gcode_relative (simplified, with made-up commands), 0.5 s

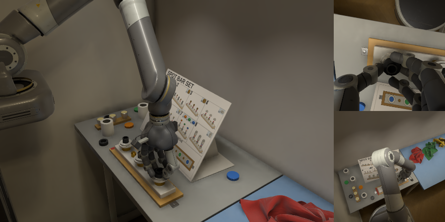R 418 -259 85, 0 0 -100, -18 98 0, 31, tips 0 -23 175, 30 10 174, 0 31 179, -30 10 174. Camera 76 -922 664, 43 78 -45, 87 -49 -2

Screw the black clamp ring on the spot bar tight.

G91 G1 X3.6 Y-2.0 Z0.9 A0.0 B-0.2 C-1.0 S16.0
M100 (middle) 0.0 -1.4 -1.0
